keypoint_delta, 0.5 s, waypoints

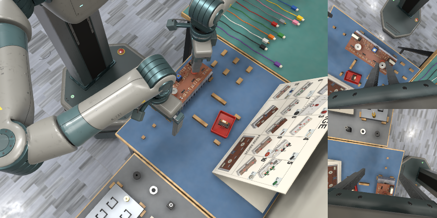R -14 802 319, 0 100 0, -77 0 64, 128. L 109 810 511, 1 100 0, -7 0 100, 24. Base. Camera 920, 0 92 40, 100 0 0

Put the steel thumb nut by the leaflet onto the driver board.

R500500500503500497496500503 L501513500501500477498500524 B500500500
